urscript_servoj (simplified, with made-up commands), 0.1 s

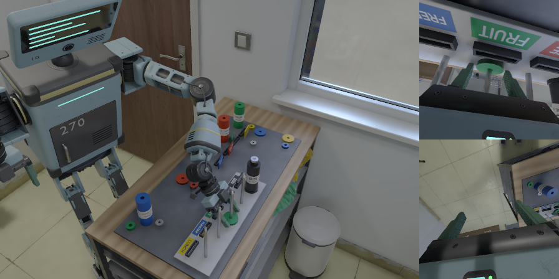R joints 125 68 -80 117 -72 108 -137, 375 -333 358, 9 1 -100, -17 99 0, 110. L joints 99 26 -116 78 45 -55 94, 653 211 35, 62 17 -77, -26 97 0, 67. Torso joints 489. Base. Camera 1141 -373 1025, -55 54 -64, 70 72 0
right: servoj([2.1844, 1.1791, -1.3967, 2.0469, -1.2646, 1.8855, -2.3846])
right: rq_move(0)
left: servoj([1.7341, 0.4494, -2.0276, 1.3576, 0.7845, -0.9531, 1.6325])
left: rq_move(100)
set_torso([0.489])
set_base([0.000, 0.000, 0.0000])

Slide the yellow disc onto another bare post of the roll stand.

left: servoj([1.7430, 0.4556, -2.0242, 1.3728, 0.7884, -0.9631, 1.6312])
